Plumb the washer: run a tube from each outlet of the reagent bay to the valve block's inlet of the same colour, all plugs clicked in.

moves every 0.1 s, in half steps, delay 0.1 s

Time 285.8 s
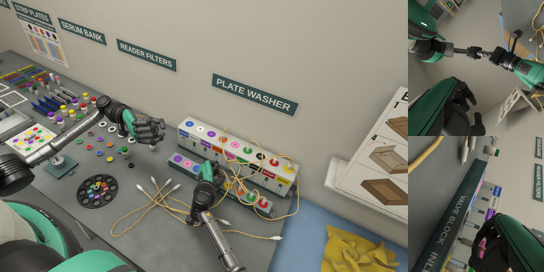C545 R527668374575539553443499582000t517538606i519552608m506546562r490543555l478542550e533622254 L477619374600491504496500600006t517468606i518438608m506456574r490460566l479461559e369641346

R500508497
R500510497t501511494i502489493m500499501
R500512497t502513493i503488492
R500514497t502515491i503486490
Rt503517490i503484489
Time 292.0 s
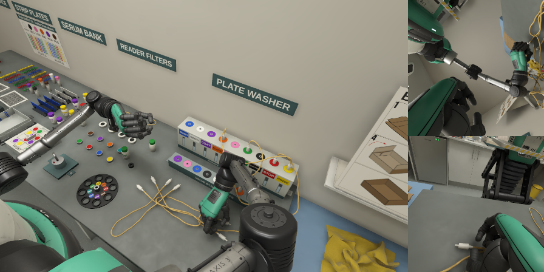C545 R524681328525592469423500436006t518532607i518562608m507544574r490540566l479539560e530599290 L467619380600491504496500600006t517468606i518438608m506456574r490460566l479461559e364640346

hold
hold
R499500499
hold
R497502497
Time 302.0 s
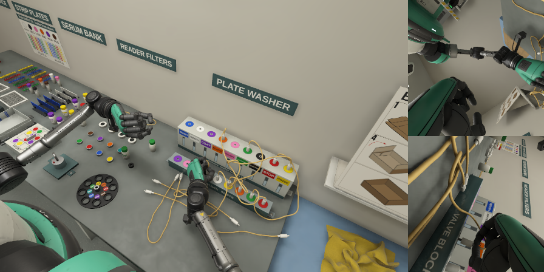C545 R517668381567532567430497571000t517538606i519551608m507545562r490542556l478542551e530626256 L467619380600491504496500600006t517468606i518438608m506456574r490460566l479461559e364640346

hold
hold
hold
R503518497
R504524496
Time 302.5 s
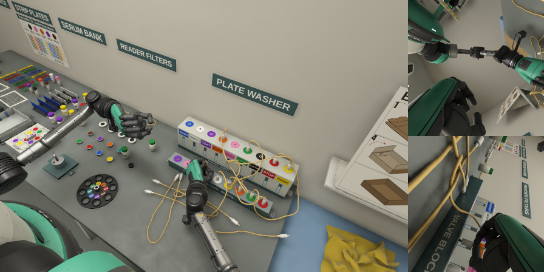C545 R517669380567531567430497571000t516538606i519552608m507545562r490542556l478542551e530626256 L467619380600491504496500600006t517468606i518438608m506456574r490460566l479461559e364640346

R503526494
R503530494
R504534493e496506499
R504536493
hold
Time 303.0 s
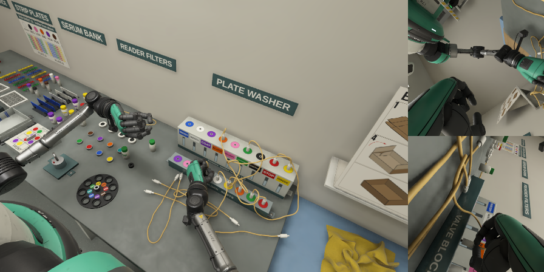C545 R517670380567531567430496571000t516538606i519552608m507545562r490542556l478542551e529627256 L467619380600491504496500600006t517468606i518438608m506456574r490460566l479461559e364640346

hold
R501518499
R499508501
R497500503
R496496504
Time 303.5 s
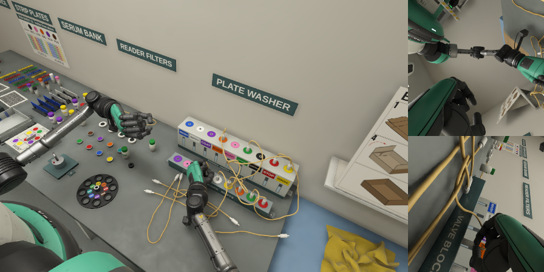C545 R517670380567532567430497571000t516538606i519552608m507545562r490542556l478542551e529627256 L467619380600491504496500600006t517468606i518438608m506456574r490460566l479461559e364640346

R496496504
hold
hold
hold
R497498500t504519487r500501500 L490500507
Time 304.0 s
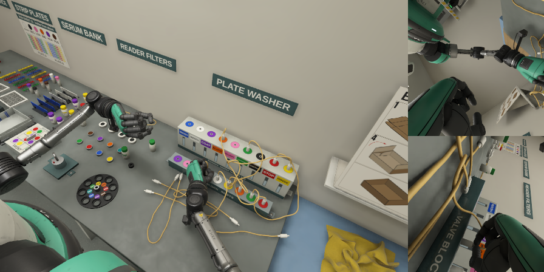C545 R517670381567532567430497571000t516538606i519551608m507545562r490542556l478542551e530626257 L467619380600491504496500600006t517468606i518438608m506456574r490460566l479461559e364640346

R496498499t503514491i503489491m500500502r500500501l500500501 L477500514
R493498499t502503497i500501497m500498507r500498506l501498503 L459500524
Rt502495500i499510500m499499508r500498505l501498507 L442500533
R493498496t502493500i499511500r500499508 L434500538
R493498496t501494500m500500502 L436500538
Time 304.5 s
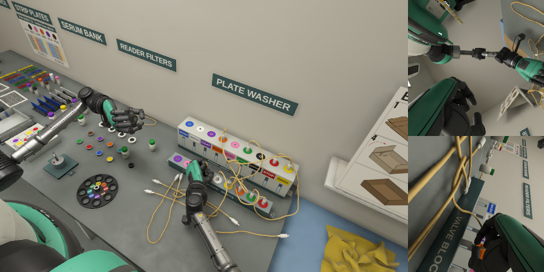C545 R516670380567532567430497571002t518534606i518559607m506544570r490540562l479539557e530626257 L456619387600491504496500600006t517468606i518438608m506456574r490460566l479461559e360639346

R493496493497500497500t500497500m500500502l500500502 L452502528e479488507
R490490490496500496500m500500502 L470500518e483490506
R484474482t500501500m500500503 L487500507
R477458475
R473448473497506503500i500499500m500500502 L500500500
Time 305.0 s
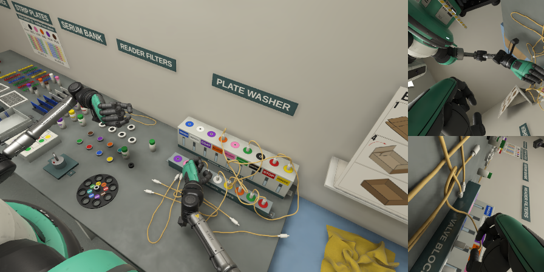C545 R513666377567532567430500571007t518531606i518563608m506544573r490541566l479539559e531625256 L449619391600491504496500600006t517468606i518438608m506456574r490460566l479461559e356637348

R473448479492518509500
R473466490486536520500
R472488503480554531500
R470504510478568543500e444542588
R469512514479574550500e428542595
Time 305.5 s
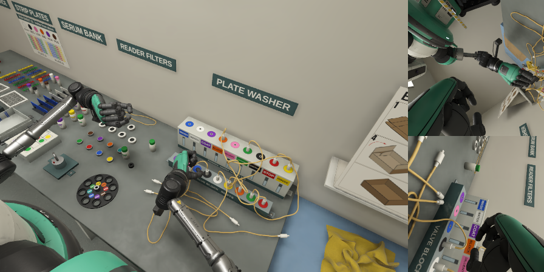C545 R506658373576551540455498589006t518532606i518562608m506544574r490541566l479539559e530625261 L449619391600491504496500600006t517468606i518438608m506456574r490460566l479461559e357637348

R468514516486576551500e418540588
R466514514493578552500e413536577
R466514514502578555500e415530563
R468514513509578554500e421524548
R470514513517578551500
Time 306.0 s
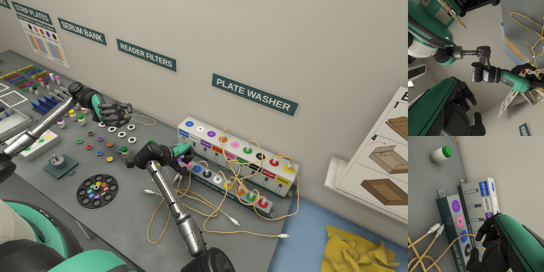C545 R496664375551585489524498597006t518532606i518562608m506544574r490541566l479539559e509635282 L449619391600491504496500600006t517468606i518438608m506456574r490460566l479461559e357637348

R473514510524576547500
R476516507531576542500
R480520503537574539500
R487534499545572537500
R494546494554568534500e464540445
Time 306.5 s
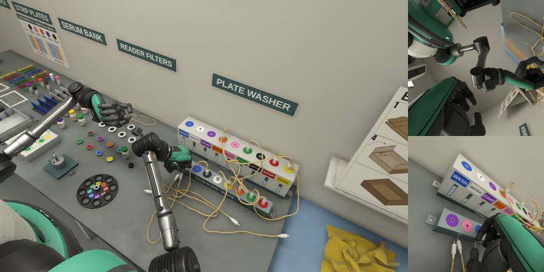C545 R488669377505600497581498559006t518532606i518562608m506544574r490541566l479539559e492641285 L449619391600491504496500600006t517468606i518438608m506456574r490460566l479461559e357637348

R501558487558562529500e491534432
R508560483557554522500e512524431
R514548483545540514500e521514445
R514532486531526508500e514508463
R510516493516514504500 L500500500
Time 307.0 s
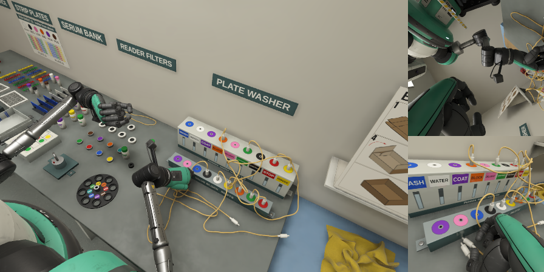C545 R489683375494589545599499514006t518532606i518562608m506544574r490541566l479539559e491649268 L449619391600491504496500600006t517468606i518438608m506456574r490460566l479461559e357637348

hold
hold
hold
hold
R501504501497502500500
